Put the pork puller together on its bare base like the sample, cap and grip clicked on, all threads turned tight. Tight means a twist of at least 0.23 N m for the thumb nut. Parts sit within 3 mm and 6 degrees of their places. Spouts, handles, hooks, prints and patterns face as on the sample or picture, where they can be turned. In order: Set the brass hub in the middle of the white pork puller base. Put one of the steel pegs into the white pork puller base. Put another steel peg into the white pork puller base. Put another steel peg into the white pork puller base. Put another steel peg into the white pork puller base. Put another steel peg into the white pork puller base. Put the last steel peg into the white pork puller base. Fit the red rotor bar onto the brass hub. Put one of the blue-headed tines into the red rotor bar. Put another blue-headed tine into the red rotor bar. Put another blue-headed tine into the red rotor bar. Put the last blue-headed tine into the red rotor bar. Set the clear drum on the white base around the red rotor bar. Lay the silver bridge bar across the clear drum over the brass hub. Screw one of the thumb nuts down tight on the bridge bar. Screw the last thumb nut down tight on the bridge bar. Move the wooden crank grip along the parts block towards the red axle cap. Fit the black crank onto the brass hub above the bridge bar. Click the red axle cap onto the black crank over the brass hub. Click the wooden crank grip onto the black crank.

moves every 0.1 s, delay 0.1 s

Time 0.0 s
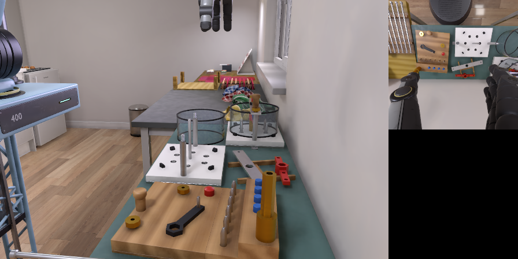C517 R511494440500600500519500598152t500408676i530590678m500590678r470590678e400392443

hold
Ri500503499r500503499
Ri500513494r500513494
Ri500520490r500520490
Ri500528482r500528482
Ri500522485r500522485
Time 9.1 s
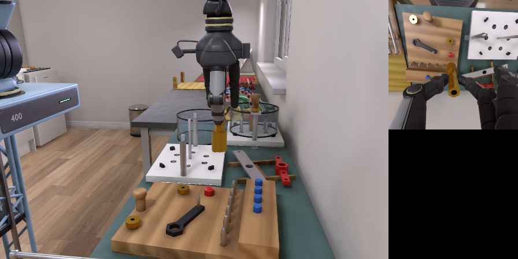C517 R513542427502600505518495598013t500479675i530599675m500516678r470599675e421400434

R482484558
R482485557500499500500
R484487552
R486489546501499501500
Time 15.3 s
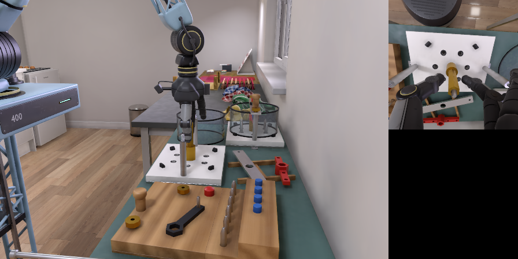C517 R496572481501600506515494599039t500468676i530624658m500530678r470624658e434407452

R501469498500501499500t500503500m500497500
R502466496500503499500t500505500m500495500
R506469487500506499500
R512477474500510498500t500505500m500495500
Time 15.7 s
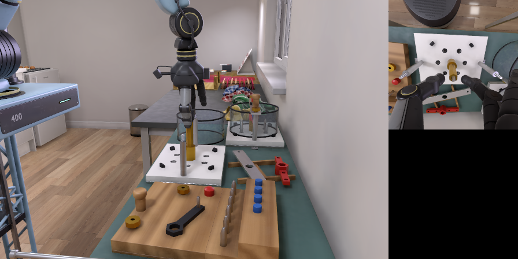C517 R497559479503600506518493598033t500470676i530625657m500527678r470625657e423401450

R518489461499513497500t500505500m500495500
R522501451499515496500t500502499m500496499
R524510446499515496500t500509497i500497502m500486495r500497502
R524517445498514496500t500502500i500500499m500499500r500500499
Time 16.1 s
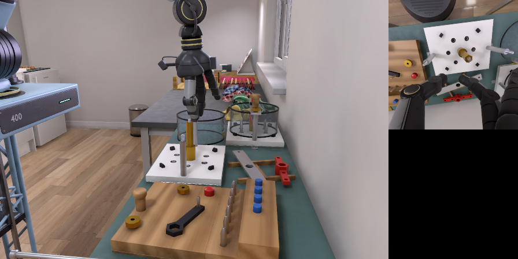C517 R505556461509600504537493593023t500475675i530625657m500521678r470625657e424401445

R524522447498514496500t500505499i500499501m500493498r500499501
R524525449497513496500t500497502i500502498m500506503r500502498e526515493
R522527451497512496500t500498501i500501499r500501499e528517494
R521529455497512496500t500498501e528519493
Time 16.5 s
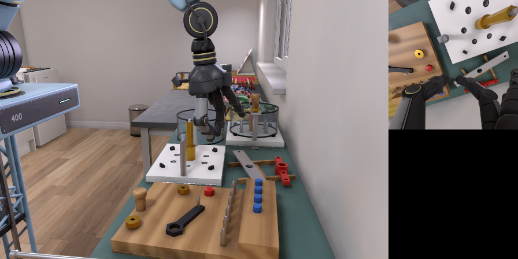C517 R516565437514599499555493583016t500478675i530624658m500517677r470624658e435408440

R517528461498511497500e526520494
R514525470498508497500i500503497r500503497e523518496
R509519480498505498500i500503497r500503497
R505514489i500503497r500503497
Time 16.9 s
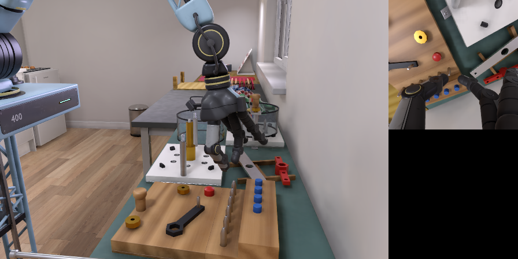C517 R523577422517598494566493575021t500477676i530619662m500521678r470619662e445415437

R502509495i500503497r500503497
Ri500503497r500503497
Ri500503497r500503497
Ri500504496r500504496
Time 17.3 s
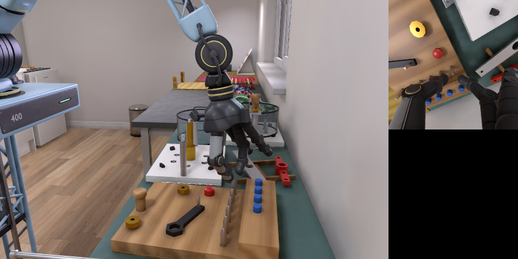C517 R524580420517598494567493574021t500477676i530616664m500521678r470616664e447417437

hold
Ri500506495r500506495
hold
hold
R500505500i500505496r500505496
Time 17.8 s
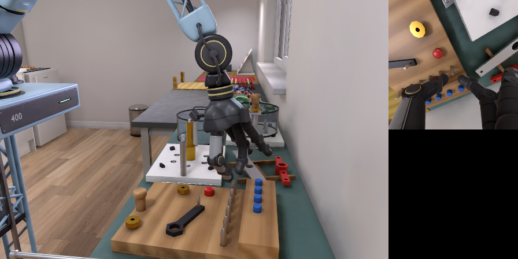C517 R524580420517598494567493574021t500477676i530617663m500521678r470617663e447417437

R500510500t500501500i500507494m500498500r500507494
R500515500t500504500m500495500
R500517500
R500515500t500504500m500495500
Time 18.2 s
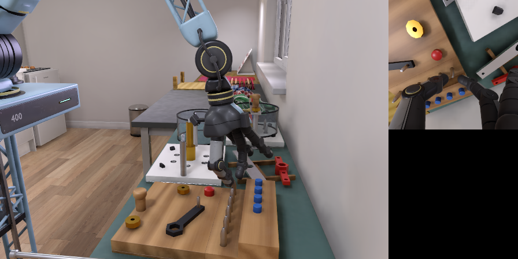C517 R524585420517598494567493574017t500478676i530624658m500518678r470624658e450420436

R500510500500500499500t500504500m500495500
R499505501t500504500m500495500
Rt500504500m500494500
R500500500t500503499m500494497
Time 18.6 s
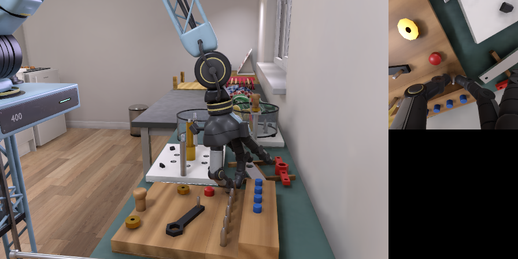C517 R524588420518598493567493574009t500482676i530624657m500514679r470625657e452422436

Rt500509496i500497503m500485492r500497503
Rt500515493i500493506m500476487r500493506
Rt500516493i500491508m500475488r500491508
Rt500516493i500492507m500475488r500492507
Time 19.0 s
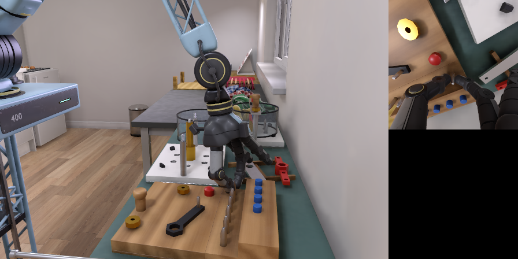C517 R524589420518598493567493574006t500483675i530621661m500512677r470621661e452422436

Ri500492506r500492506
R500499500i500492506r500492506
R500494500
R500487500i500495503r500495503
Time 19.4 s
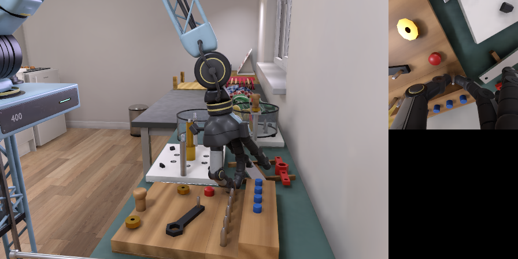C517 R524588420518598493567493574005t500483675i530611668m500512677r470611668e451421436

R499480501
R497476503500498500500
R491473512500495500500i500497502r500497502
R484470521500493500500i500495503r500495503
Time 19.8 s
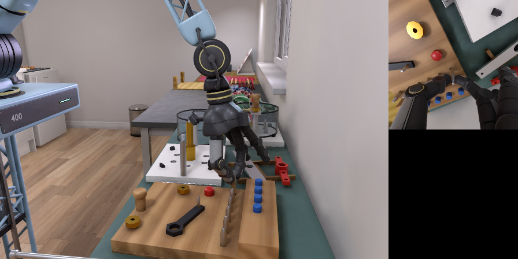C517 R523579421519598494565492576005t500483675i530607671m500512677r470607671e444415437

R477467531500492500500
R472466538500491501500i500498501r500498501
R468468542500491501500i500499501r500499501
R466472544500491501500
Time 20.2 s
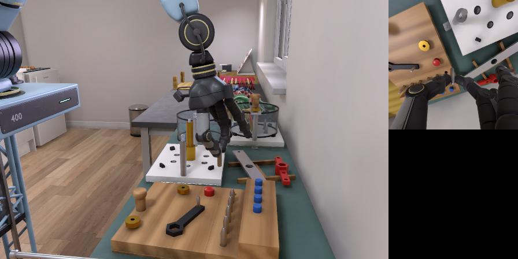C517 R512565435519598496555493583005t500483675i530602673m500512677r470602673e427403444

R465477546500491501500
R465483548500490501500i500502498r500502498
R464493548500490501500i500504497r500504497
R465504547501491501500i500503498m500476488r500503498
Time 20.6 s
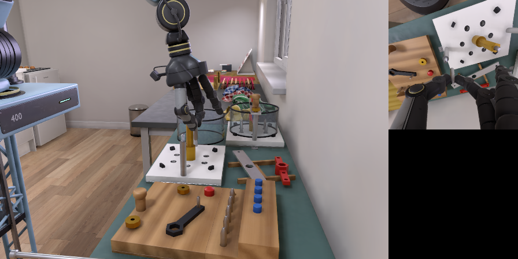C517 R497556456519598498542493590005t500483675i530603673m500512677r470603673e412396451

R471517539501492501500i500498501r500497501
R478526530500493500500
R486529520500496500500
R491528513501497501500i500497501r500496502
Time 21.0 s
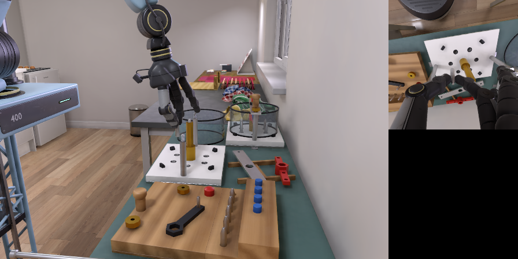C517 R485564472519598500532493595005t500483675i530602673m500512677r470601674e416397458

R494526507r500495502
R496523503i500497501
R498520503i500496502r500496501
R499519501
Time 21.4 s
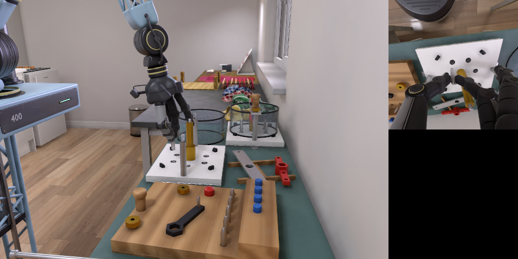C517 R483575475519598501530493595005t500483675i530599674m500512677r470596676e425402463

R500516500i500496502
R499511500
R500505500
hold
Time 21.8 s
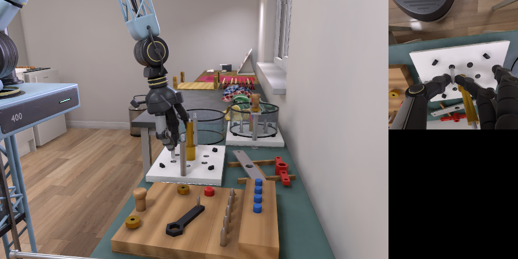C517 R483582475518598501530493595005t500483675i530595676m500512677r470594676e430405465

R500500500
hold
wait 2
R500502500
R501505500501500501500
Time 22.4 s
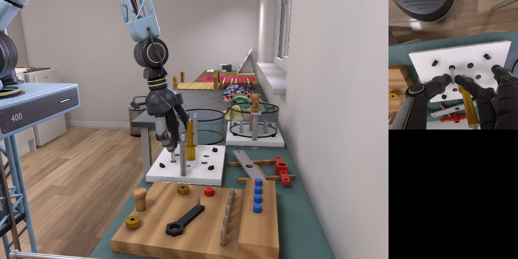C517 R483582475519598501530493595005t500483675i530595676m500512677r470594676e430406466

R501507500
R501508499
R500508501
R500509501
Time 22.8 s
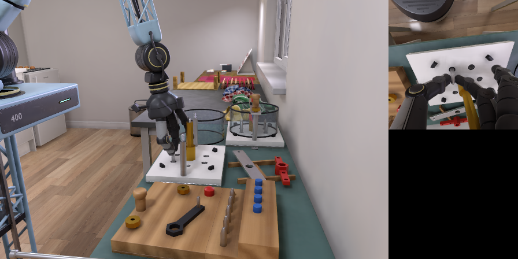C517 R483585475518598502530492595005t500484675i530595676m500512677r470594676e434408465

R499510499
R499511499
R499511500
R500509500
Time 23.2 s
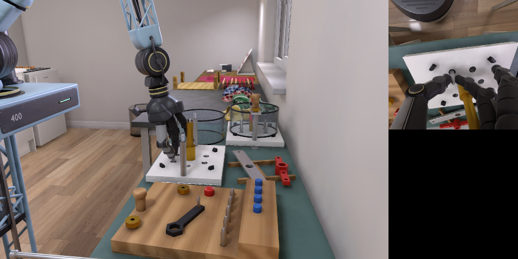C517 R483589475518598502530492595005t500484675i530595676m500512677r470594676e437410467

R499506500
R499506500
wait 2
R500505500t500507497m500487495
R500504500t500499500m500499500
R500503500m500501500
R500502500
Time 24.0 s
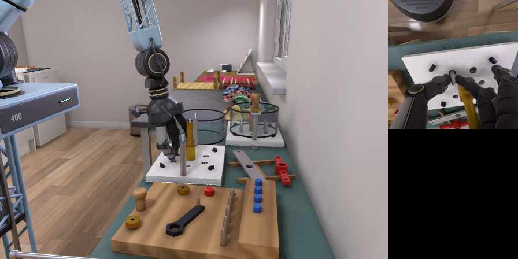C517 R483589475518598502530492595007t500483674i530595676m500514677r470594676e437410467

Rt500499500
Rt500499500i500502499m500501500r500502499
Rt500495500i500504498m500505500r500504498
R500499500t500496500i500511494m500504500r500511495
R500494500t500495500m500505500
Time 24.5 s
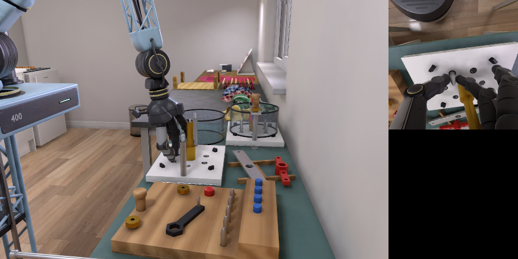C517 R483589475518598502530492595013t500480675i530597675m500517678r470597675e437410467

R500486500t500497501i500515491r500516491
R500474498500501500500t500499501i500515490r500515490
R501463496500502500500i500515490r500515490
R505452491500503500500t500500501i500512491r500512491e458474480
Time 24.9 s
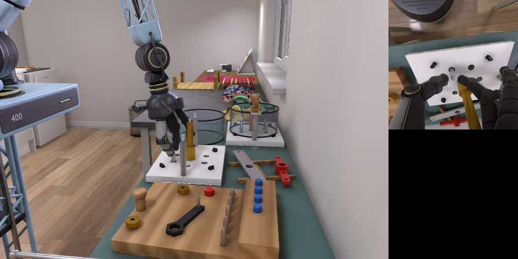C517 R483581475518598502531492595020t500477675i530614665m500521678r470614665e427404462

R509446485500505500500e453475478
R513447479500506500500i500504497r500503497
R517451471499506501500r500503497
R523457464499507501500
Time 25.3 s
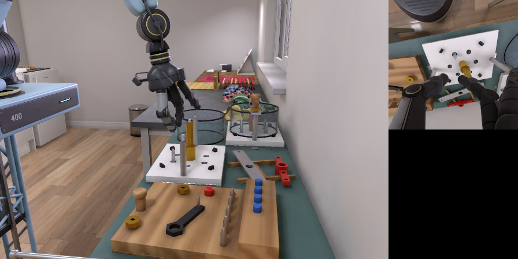C517 R488558467519598501538492592021t500477676i530623659m500521678r470621660e408394453

R526464458500508500500r500505496
R528473453500509500500i500501499
R529481450499509500500r500503497
R531492449499509500500
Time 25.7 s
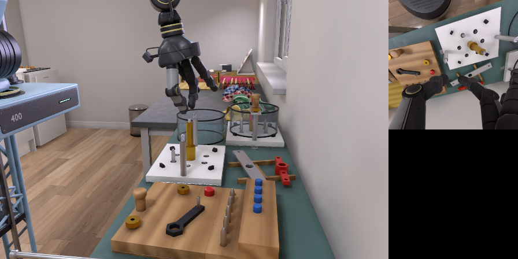C517 R499543448518598499549492587021t500477676i530624657m500521678r470625657e405393447

R532502448499509499500
R531514450499509499500
R528524453500508499500
R525535459500507499500
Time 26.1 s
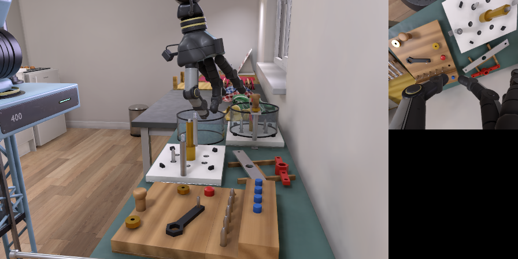C517 R512546426518598496560493580021t500477676i530625657m500521678r470625657e419399439

R521543464499506499500
R516549474499505499500
R510550483499503499500
R506544491499502499500
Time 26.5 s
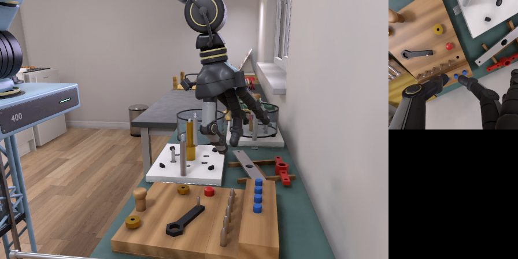C517 R520565412517598494567493574021t500477676i530625657m500521678r470625657e437410432

R503536496
R500525500
R499515500
R499506500
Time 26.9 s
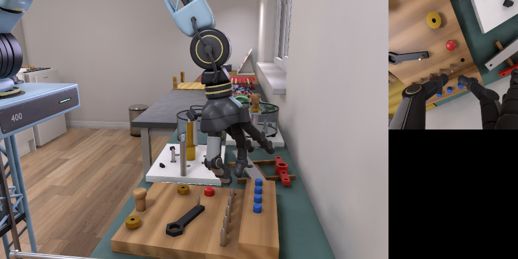C517 R522579410518598493567493574021t500477676i530625657m500521678r470625657e445416431

hold
hold
R500500501
hold
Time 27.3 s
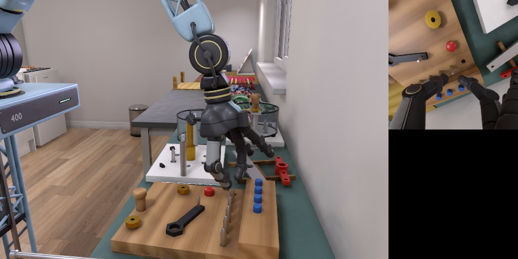C517 R522580410518598493567493574021t500477676i530625657m500521678r470625657e445416431

hold
hold
R500505500
R500511500t500502500m500499501
R500516500500499500500t500506500m500496501
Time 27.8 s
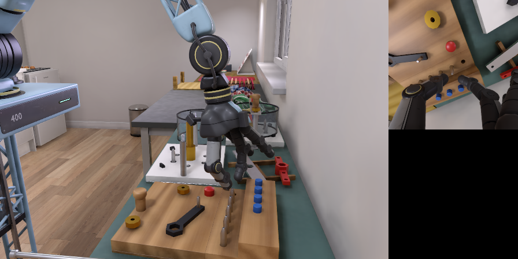C517 R522581410518598493567493574021t500477676i530625657m500521678r470625657e447418431

R500517500
R500515500t500506500m500494500
R500510500t500506500m500494500
R499505500t500506500m500494500
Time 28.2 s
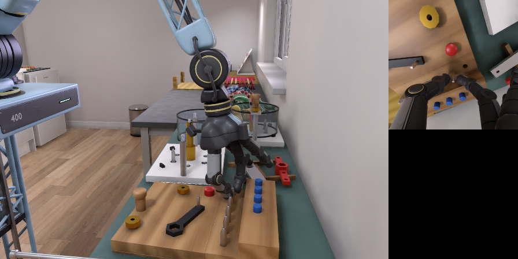C517 R522588410518598493567493574010t500483676i530625657m500516679r470625657e451421430

Rt500503499m500495498r500499501
R500501500t500508496i500495504m500485493r500495505
Rt500514493i500493506m500476488r500493506
Rt500517492i500493506m500474487r500493506
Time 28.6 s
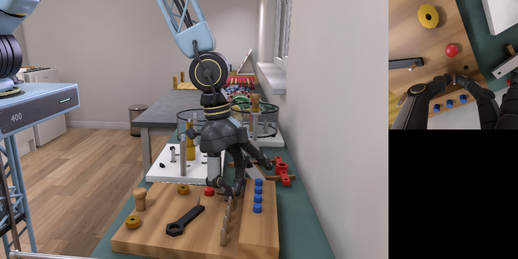C517 R522589410518598493567493574006t500484676i530623659m500514678r470623659e451422430

Ri500492506m500474487r500492506
Ri500492506r500492506
Ri500492506r500492506
R500499500i500492505r500492505
